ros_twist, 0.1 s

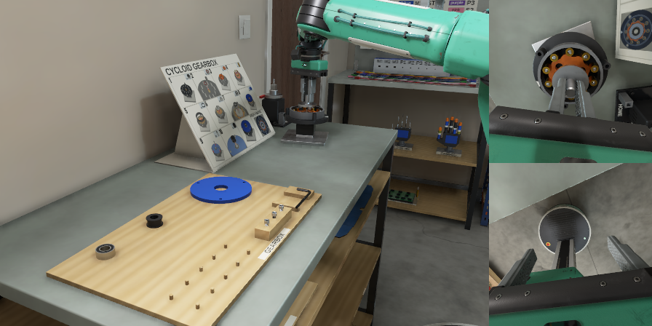R 347 -140 377, 0 1 -100, 0 -100 -1, 110. L 675 -74 137, 0 0 -100, 99 -12 0, 15. Base. Camera -23 1126 403, 59 -74 -33, -78 -62 0

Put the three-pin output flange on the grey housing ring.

right_twist: {linear: {x: 0.000, y: 0.000, z: 0.000}, angular: {x: 0.00, y: 0.00, z: 0.00}}
right_gripper: {position: 0.110}
left_twist: {linear: {x: 0.000, y: 0.003, z: -0.025}, angular: {x: 0.00, y: 0.00, z: 0.00}}
left_gripper: {position: 0.000}
cmd_vel: {linear: {x: 0.000, y: 0.000}, angular: {z: 0.00}}
